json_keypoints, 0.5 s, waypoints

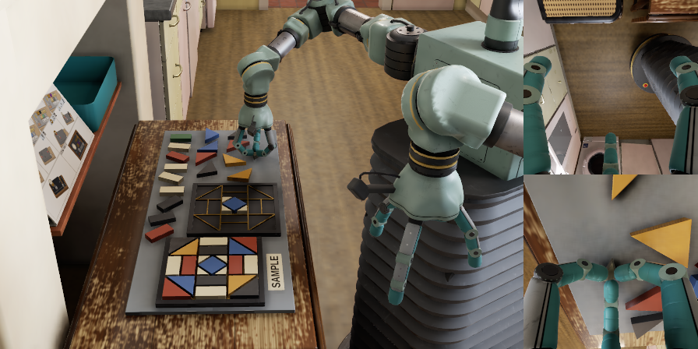R 253 -520 768, 0 0 -100, 40 -92 0, 10, tips 0 -13 133, 11 7 133, -11 7 133. L 466 275 1052, 0 0 -100, 0 -100 0, 142, tips 0 82 147, 71 -41 147, -71 -41 147. Base. Camera 1002 745 1600, -44 -73 -52, -86 51 1
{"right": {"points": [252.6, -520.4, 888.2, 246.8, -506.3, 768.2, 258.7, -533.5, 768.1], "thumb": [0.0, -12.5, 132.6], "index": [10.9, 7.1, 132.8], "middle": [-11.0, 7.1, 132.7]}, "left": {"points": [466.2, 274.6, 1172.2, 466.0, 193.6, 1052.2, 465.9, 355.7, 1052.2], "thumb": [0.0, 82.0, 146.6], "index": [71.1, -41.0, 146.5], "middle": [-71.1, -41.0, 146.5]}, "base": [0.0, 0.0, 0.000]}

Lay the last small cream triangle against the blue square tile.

{"right": {"points": [256.8, -514.8, 906.2, 253.3, -504.9, 786.3, 260.5, -523.5, 786.2], "thumb": [0.0, -9.3, 130.6], "index": [6.6, 3.8, 129.4], "middle": [-6.8, 3.9, 129.4]}, "left": {"points": [466.0, 275.1, 1172.2, 465.9, 193.9, 1052.3, 465.8, 356.0, 1052.2]}, "base": [0.2, 0.1, 0.001]}
